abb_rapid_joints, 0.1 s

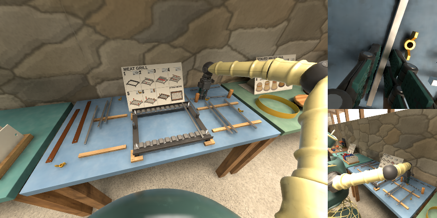R joints 115 40 53 82 -67 -74 -65, 870 -321 20, 0 0 -100, -99 -12 0, 18. Torso joints 465. Base. Head -1 41. Camera 135 -2 522, 76 -1 -65, -2 -100 0
MoveAbsJ [115.4,40.3,52.5,81.6,-67.5,-73.7,-65.1], vmax, fine, tool0;
g_MoveTo 17.8;
Set_torso [464.7];
Set_base [0.0,0.0,0.0];
Set_head [-1.0,40.5];

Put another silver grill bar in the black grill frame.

g_MoveTo 0.0;
